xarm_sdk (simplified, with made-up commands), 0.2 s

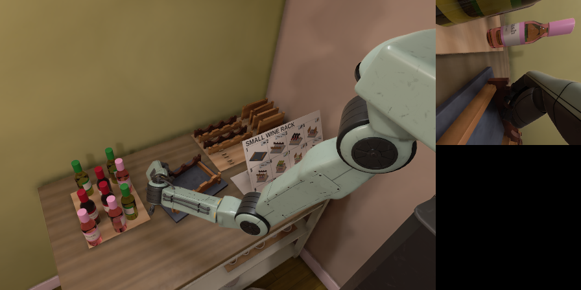R 629 238 56, 31 -65 -69, 92 38 6, 7, tips 21 44 147, 30 70 149, 8 70 149, -13 52 67. Base. Camera -141 429 1012, 63 -34 -70, -42 -91 6
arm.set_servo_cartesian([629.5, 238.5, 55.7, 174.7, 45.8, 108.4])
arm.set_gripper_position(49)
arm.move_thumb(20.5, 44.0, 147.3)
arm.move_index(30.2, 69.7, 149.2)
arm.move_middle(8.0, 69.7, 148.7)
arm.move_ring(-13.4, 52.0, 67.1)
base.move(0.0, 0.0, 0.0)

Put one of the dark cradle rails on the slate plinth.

arm.set_servo_cartesian([629.7, 237.6, 52.6, 174.7, 45.7, 108.4])
arm.set_gripper_position(0)
arm.move_thumb(22.3, 57.3, 142.6)
arm.move_index(29.0, 62.1, 146.5)
arm.move_middle(7.6, 63.9, 146.0)
arm.move_ring(-13.4, 51.3, 67.4)
base.move(-0.1, 0.0, 0.0)
